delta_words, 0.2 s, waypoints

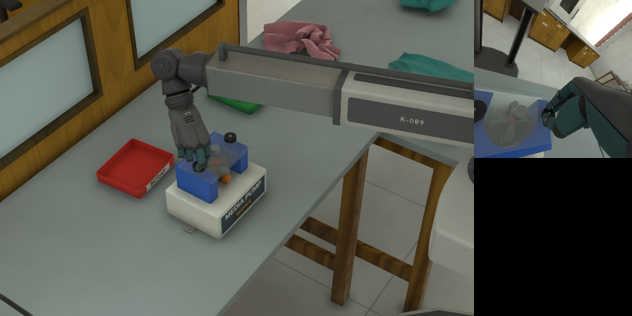R -107 1153 1258, 0 100 0, 41 0 -91, 12, tips 20 34 120, 22 59 122, 6 63 121, -8 29 67, -17 31 59. Base. Camera 1337, -1 67 74, 100 2 0

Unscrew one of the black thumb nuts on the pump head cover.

R left 1 down 7 ccw 1 open 25t495486502i501515501m501511502r499501507l499501510 B500500500
